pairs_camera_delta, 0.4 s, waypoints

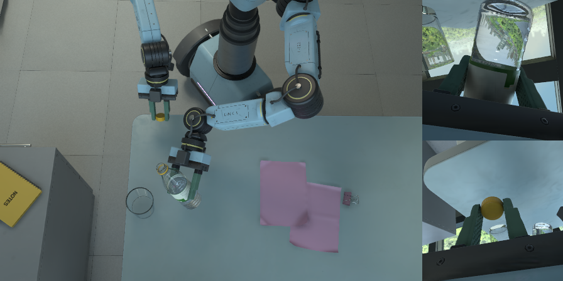R -157 -76 1287, 0 80 60, 99 7 -9, 30. L -84 146 1162, -23 97 -9, 84 15 -51, 60. Camera 1244, 3 -38 -93

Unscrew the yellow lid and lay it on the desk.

R: position x=-3 y=+24 z=+45 rotation rx=-0.6 ry=-0.1 rz=-0.4 grip=-3 | L: position x=+16 y=+50 z=-19 rotation rx=+0.7 ry=+0.5 rz=-8.8 grip=-1
